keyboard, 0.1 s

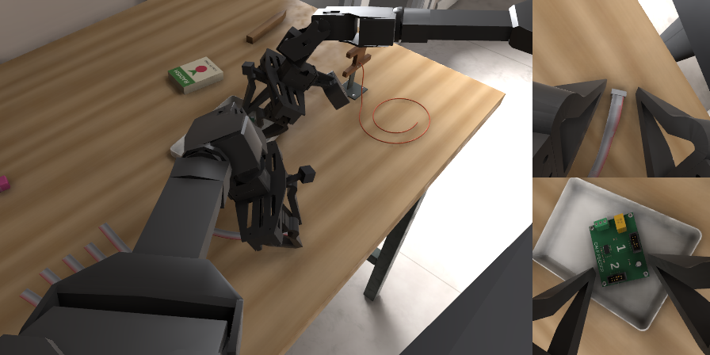R -11 509 565, -50 86 -9, -15 2 99, 64. L 53 511 353, 44 90 -3, -2 -2 -100, 36. Camera 530, 2 75 66, 100 -3 0

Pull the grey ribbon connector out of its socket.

R> a1 r14 L> r14 w1
